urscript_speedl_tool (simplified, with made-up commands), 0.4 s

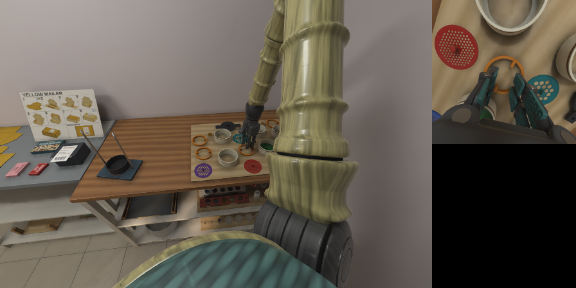R 182 610 658, 0 100 0, -38 0 93, 33. Base. Head -44 43. Camera 677, 0 68 73, 100 0 0

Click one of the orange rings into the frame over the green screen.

speedl(in_tool([-0.003, 0.000, 0.013, 0.00, 0.00, 0.00]), a=5)
rq_move(180)
set_base([0.000, 0.000, 0.000])
set_head([0.00, 0.00])
